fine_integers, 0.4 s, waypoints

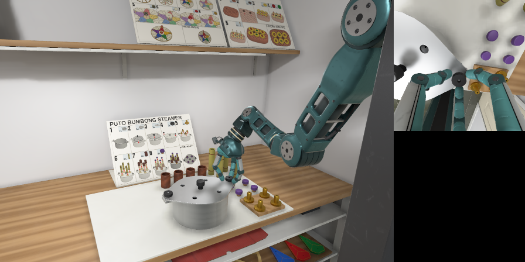R 480 184 128, 1 0 -100, 8 -100 0, 34, tips 0 -25 152, 21 12 152, -22 13 152. Base. Camera -419 351 573, 96 -4 -28, -4 -100 2
47997,18448,12821,31364,1298,116,3355,0,-2550,15231,2078,1199,15206,-2228,1286,15227,0,0,0

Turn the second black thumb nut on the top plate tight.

47973,18460,12800,28953,12236,-53,2871,0,-2299,15132,1883,1061,15108,-1951,1100,15128,-3,0,-2
